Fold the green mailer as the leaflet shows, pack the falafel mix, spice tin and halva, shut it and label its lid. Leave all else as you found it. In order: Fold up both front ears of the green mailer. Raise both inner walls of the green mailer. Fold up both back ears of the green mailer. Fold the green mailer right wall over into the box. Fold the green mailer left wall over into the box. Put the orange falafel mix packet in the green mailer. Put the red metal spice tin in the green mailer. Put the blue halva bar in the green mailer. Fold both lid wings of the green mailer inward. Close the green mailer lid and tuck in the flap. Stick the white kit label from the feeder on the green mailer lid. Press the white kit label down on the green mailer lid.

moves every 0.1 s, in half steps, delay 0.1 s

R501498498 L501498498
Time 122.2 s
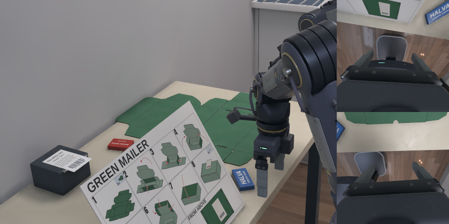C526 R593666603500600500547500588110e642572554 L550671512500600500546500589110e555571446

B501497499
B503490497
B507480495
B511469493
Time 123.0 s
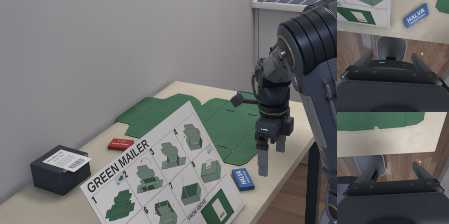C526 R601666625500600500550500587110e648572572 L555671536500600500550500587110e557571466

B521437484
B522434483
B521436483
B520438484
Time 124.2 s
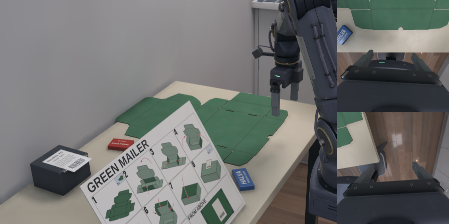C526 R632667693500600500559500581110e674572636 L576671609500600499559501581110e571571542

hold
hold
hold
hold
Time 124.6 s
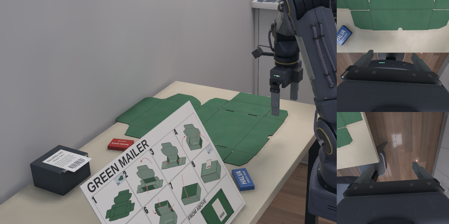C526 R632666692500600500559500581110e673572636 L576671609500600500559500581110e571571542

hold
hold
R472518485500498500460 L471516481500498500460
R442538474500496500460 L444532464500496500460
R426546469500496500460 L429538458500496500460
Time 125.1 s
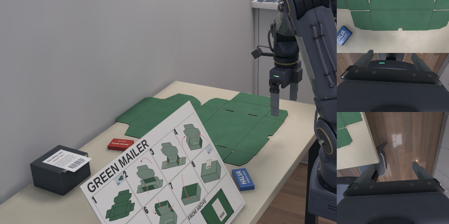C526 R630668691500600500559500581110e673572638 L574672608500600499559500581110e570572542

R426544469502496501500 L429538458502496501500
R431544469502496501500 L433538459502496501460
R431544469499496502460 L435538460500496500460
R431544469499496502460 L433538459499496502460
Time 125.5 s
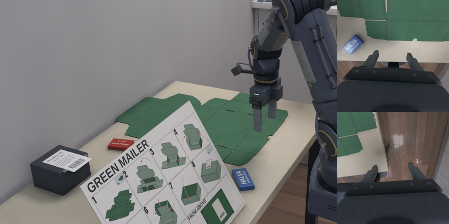C526 R614678685501600500556500583080e665574647 L558681599500600500556500583073e566573538

R428544470500496500460 L429538458499496502460
R430542471502496501460 L434536457500496500460
R430544471501496503460 L433538459502496501470
R431546469499496502460 L431538458502496501500
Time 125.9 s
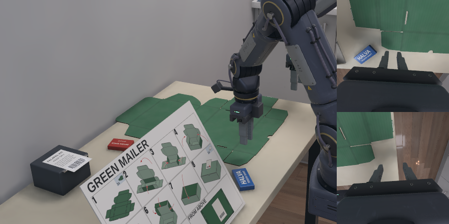C526 R599688679501600500554500584049e652578655 L544689591500600500554500584015e561575538

R434542471500496500466 L436534461499496502500
R460526482 L461520474
L489506491
R503498499
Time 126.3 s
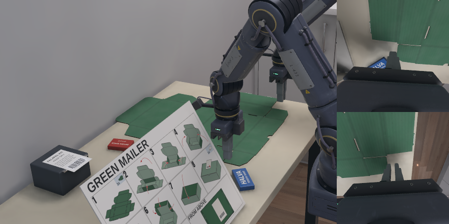C526 R586697674501600500552499586003e639583660 L531696583500600500552500586000e555578538

hold
hold
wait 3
R503496499 L503498499
hold
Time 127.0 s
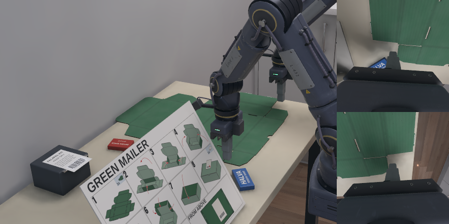C526 R586696674500600500552500586000e640583660 L531696583500600500552500586000e555578538

hold
hold
hold
Le509496510
Le515494520
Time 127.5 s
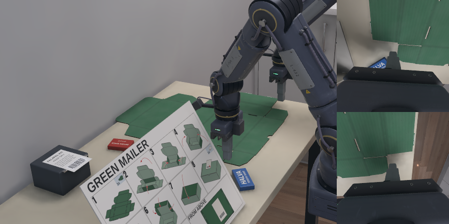C526 R586696674500600500552500586000e640583660 L531696583500600500552500586000e556578538

L502498501e517492521
Le511496514
hold
hold
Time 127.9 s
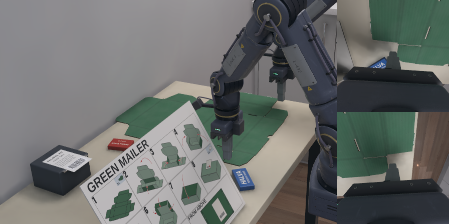C526 R586696674500600500552500586000e640583660 L531696583500600500552500586000e558577541

R501502498 L501502498
R501520498499498502500 L502518496501498498500
R503536497 L502534496
R503536499500498500500 L502534496
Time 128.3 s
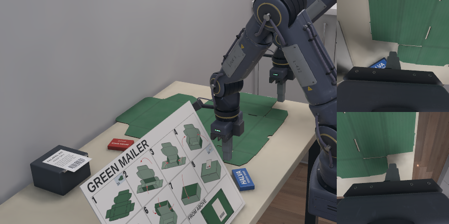C526 R586699674500600500551500586000e638584661 L531699583500600500551500586000e556578544

R501524498 L503524499
R497510492 L505512504
R495502487 L509504510
R493502482 L510500513
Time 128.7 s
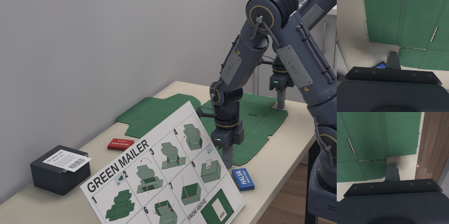C526 R586703674500600500551500586000e636585662 L532703583500600500551500586000e555579546

R491502481 L510500513
R491500481 L503498503
R488498477 L500496496
R489492480 L501490498
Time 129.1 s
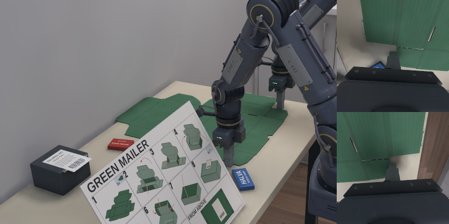C526 R585703672500600501551499586000e635585661 L532703584500600499551501586000e555579547

R491482485 L505480504
R493472486 L507472510
R492466483 L508466512
R492466483 L509466515
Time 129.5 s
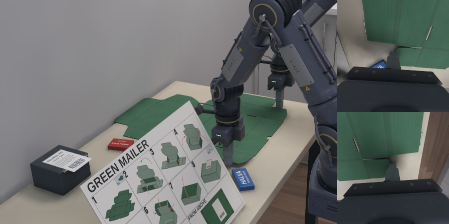C526 R584699670501600501551499586000e636583659 L532699584500600499551501586000e558577544

R491472485 L510472513
R498496495 L503496503
R504522506 L495522491
R507540510 L492538488
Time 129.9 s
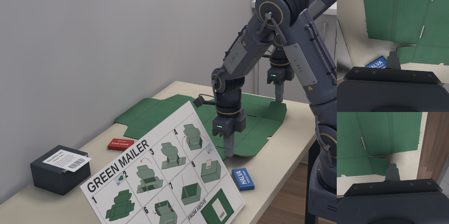C526 R583696669500600501551499586000e637583659 L532696584500600499551501586000e558577543

R506540507 L496540489
R501522498 L503524499502500501500
R498502490 L508502508
R495476487 L509474510
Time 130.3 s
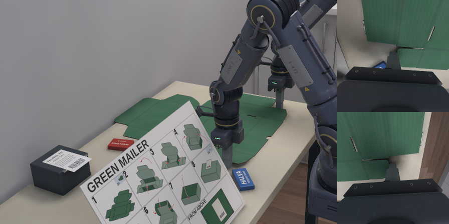C526 R584703671500600500551500586000e635585661 L532703583500600500551500586000e555579546

R493456482 L511456514
R487448475 L514448522
R483450469 L518450528503500499500
R478456462495498502500 L521456536505500498500
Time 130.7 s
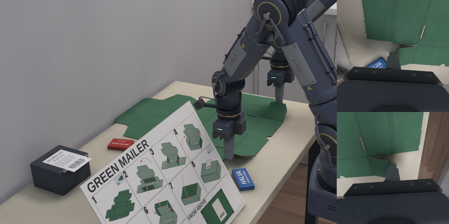C526 R583696668500600501551499586000e638582658 L533696585500600500551500586000e559576542

R475464458490500507500 L524464539509500495500
R473476453482500512500 L528474545517500490500
R473486448476500515500 L529486548524500485500
R472498446470500517500 L530500551530500483500
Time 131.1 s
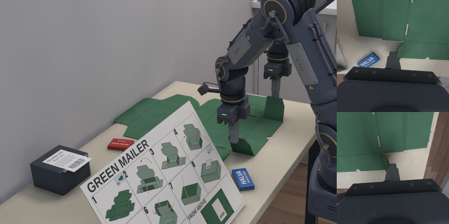C526 R578688660496600494551508586000e640580656 L538688594504600506551493586000e562575540

R471512448468498518500 L531512549532500482500
R473526453467498520500 L530526546533500480500
R477534459470500517500 L526532540530500481500
R481538465480502511500 L520538533520500489500
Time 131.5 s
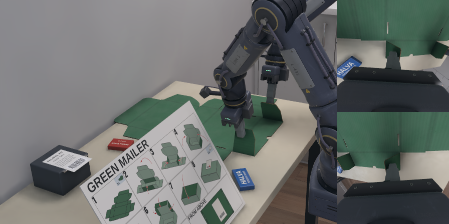C526 R571691649483594471547533582000e640584662 L544690604517594529548467581000e555578538

R485538469 L517540525
R488538477 L515538520
R492530483 L511528514
R497480492506500496500 L506480507494500504500
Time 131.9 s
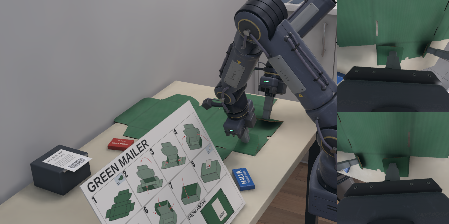C526 R568699643478590463546543578000e635590667 L548699610522590537546457578000e547584542

R500430500511500494500 L498430499489500506500
R497412523517500492500 L478412490487500510500
R491428549517500490500 L453426483485500509500
R484454576515500491500e501498498 L426454478485500509500
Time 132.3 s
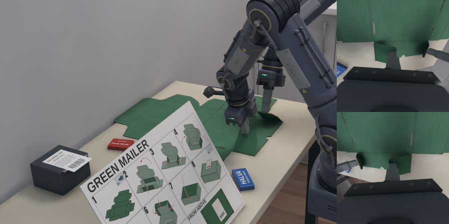C526 R567689644482594470548535581000e637584660 L547689611518593531548465580000e556578541

R482480595515500491500 L408480470485500509500
R492504602515500491500 L407504459485500509500
R504514600515500491500 L412514448485500509500
R516522601515500491500 L418522437485500509500
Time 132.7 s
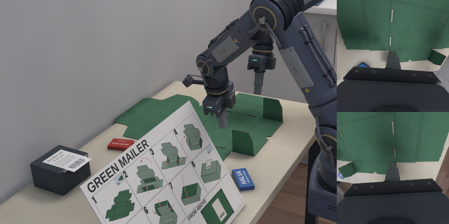C526 R564683663488597481550523584000e636585661 L529683605512597520550477584000e556578541

R523528600515500491500 L423528433485500509500
R525532596514500493500 L425532432487500510500
R527532597514500493500 L428534431487500510500
R528532600515500491500 L427532428484500511500
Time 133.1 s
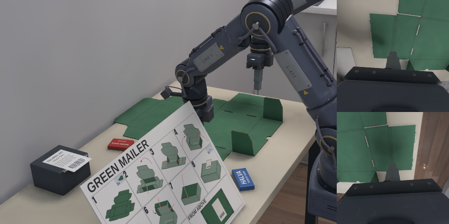C526 R568690687495600492551510586000e632591667 L509690589505599508551490585000e549582542

R524530589514500493500 L433528435485500509500
R517520556511500496500 L458518457
R506504516 L487506485
L501498498
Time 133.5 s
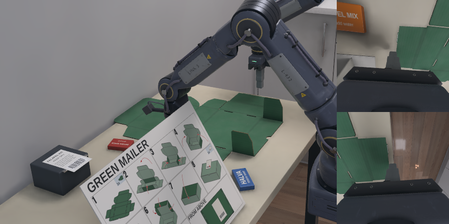C526 R572696703500600499551501586000e630594670 L498695578501600500551499586000e545585542

R501498498500500500500 L503498499499500502500
hold
hold
hold
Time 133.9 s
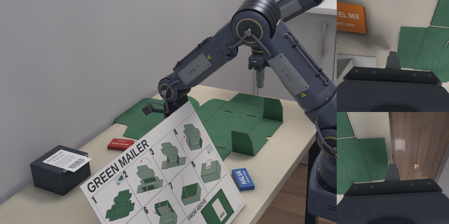C526 R572696703500600500551500586000e630594670 L498695578500600500551500586000e545585543

hold
R501498498
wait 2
R499520497 L500522500
R498542499 L502544501
R498542499 L502542501
R500526500 L503526499
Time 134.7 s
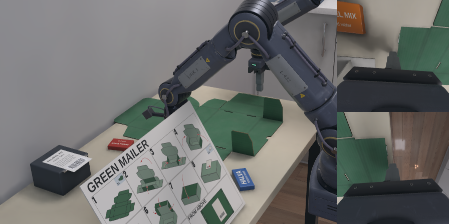C526 R572700703500600500551500586000e628596671 L498700578500600500551500586000e543587544

R500510496 L504512502
R498502490 L506504507
R494502484 L508500512
R492500483500500500500 L511498516
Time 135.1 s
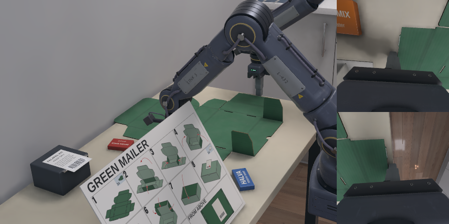C526 R571703702500600500551500586000e627598672 L498703579500600500551500586000e542588546

R493492486 L507490510
R494482489 L508480508502500501500
R495470487 L509470510
R494466484 L510466513
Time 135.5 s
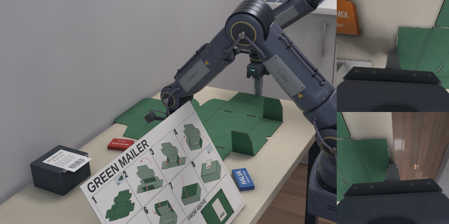C526 R571702701501600501551499586000e627597671 L499702580500600499551501586000e543587546

R490466483 L509466515
R492472483 L510472513
R498494495 L503494503
R504520506 L495520491
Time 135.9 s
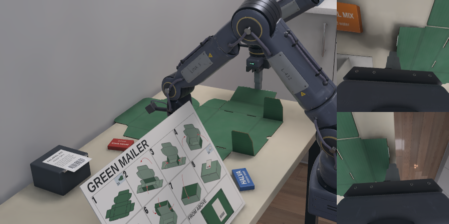C526 R570695700500600501551499586000e628594669 L499696581499600499551501586000e546585545

R507538510 L495538487
R506540507 L498540490
R502524496 L503524499
R496502489 L508502508
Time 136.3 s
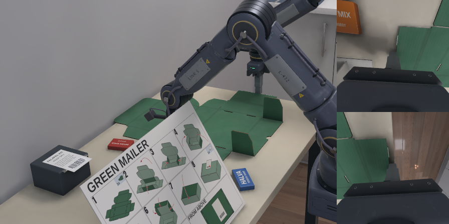C526 R571702702500600500551500586000e627597671 L498702579500600500551500586000e543587545

R493474486 L508474512
R491456481 L510454517
R486448472 L515448524
R481450465 L519450530
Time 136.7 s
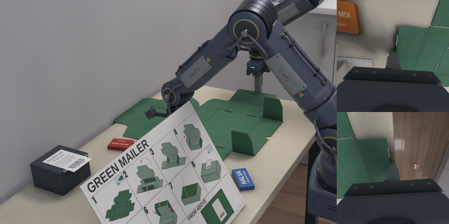C526 R571698701500600501551499586000e627595669 L499698580499600499551501586000e545586545

R477454459495500502500 L524456539506500496500
R475466454489500506500 L528464545510500493500
R471478448480500511500 L532476551518500488500
R468490444473500516500 L535490555526500485500
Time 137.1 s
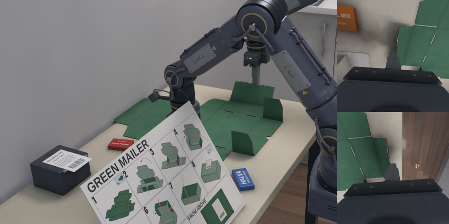C526 R566688692498600496551504586000e629591666 L504688588502600503551496586000e549582544

R470502445470500519500 L532502551531500483500
R470512445467500520500e511526534 L534512552533500480500
R472526450468500518500e508536541 L530526546533500480500
R476534456470500517500 L526534540531500483500
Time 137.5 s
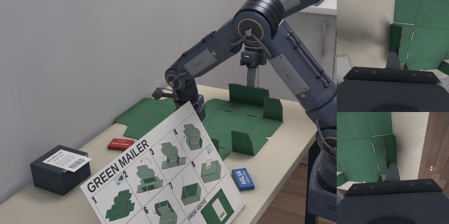C526 R560689683487596477549526583000e631594670 L510689598513596523549474583000e546584541

R481536463479500513500 L520536533520500489500
R486534472 L517534525
R490530478 L513530519
R494516484503500499500 L510518513
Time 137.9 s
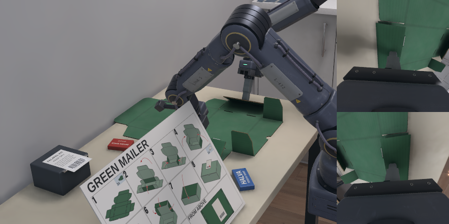C526 R555696675478591463546543578000e631600676 L514696606521591536546458578000e539590540

R498474490509500495500 L506474507494500504500
R496434498515500491500 L499432502485500509500
R485424519520500489500 L477424503481500513500
R471442542521500487500 L449442506479500513500
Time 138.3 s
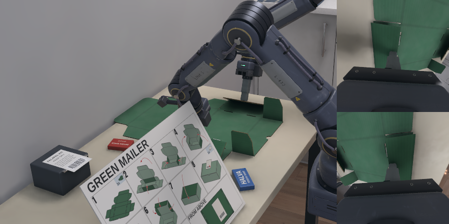C526 R554692673481593469548536580000e629596672 L515692608519593531547463580000e543587543

R453468560521500487500 L423468510477500512500
R449490571521500487500 L412490511480500511500
R449506576521500487500 L410506510482500512500
R455520572520500489500 L415518504481500513500
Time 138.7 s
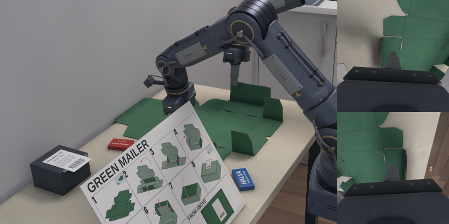C526 R544684688492599485550517585000e615601668 L498684610509598515550482585000e542591554

R474546558520500489500 L435546493478500514500
R493566545520500489500 L458566486481500513500
R501550522514500493500 L480550487488500508500
hold
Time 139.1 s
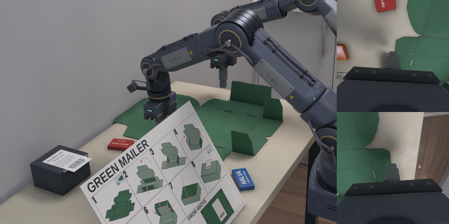C526 R539695699500600499551501586000e606610667 L485695609501600501551499586000e538599563

R503498499
L503498499
R502504501 L502504501
R502522501 L502524501
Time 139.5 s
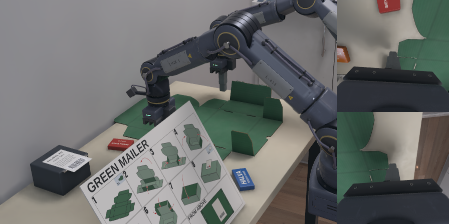C526 R539695699500600500551500586000e606610667 L485695608500600500551500586000e538599563

R504542502 L504542500
R502540501 L504538500
R501526498 L503524499501500503500
R499510493 L505510504
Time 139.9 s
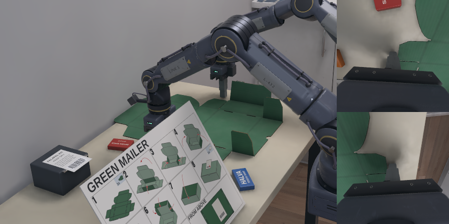C526 R539702700500600500551500586000e604613668 L485702609500600500551500586000e536602565

R497504488 L509502510
R493502482 L511502516
R491502481 L512500516
R502502496 L516500523
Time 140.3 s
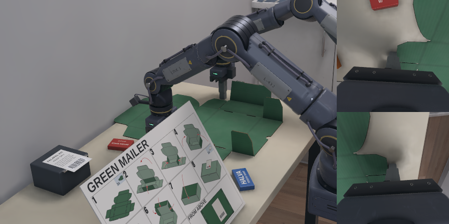C526 R538703699500600501551499586000e604613668 L486703610499600500551500586000e536602566

R512502512 L523500532
R518502523 L530500542
R518500523 L531500544503500497500
R518500523 L529498543
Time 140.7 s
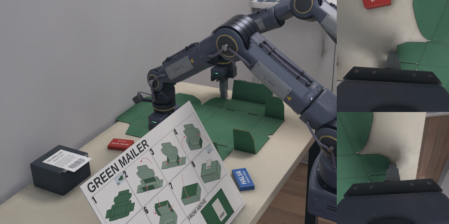C526 R540703701500600501551499586000e605614669 L488703614498600499551502586000e538603569

R517498521 L529498539
R509492510 L522490529
R501482498 L514480517
R494472489 L510470513
